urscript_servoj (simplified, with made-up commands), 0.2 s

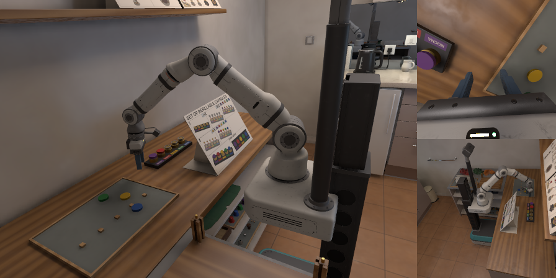R joints -16 42 87 1 48 -17, 653 176 84, 5 3 -100, -54 84 0, 55. Torso joints 484. Base. Camera -134 900 625, 47 -79 -40, -87 -48 -8
servoj([-0.2835, 0.7253, 1.5187, 0.0170, 0.8440, -0.3012])
rq_move(128)
set_torso([0.484])
set_base([0.000, 0.000, 0.0000])

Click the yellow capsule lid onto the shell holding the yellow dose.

servoj([-0.3744, 0.7477, 1.4756, 0.0071, 0.8833, -0.2038])
set_base([0.000, 0.000, -0.0001])
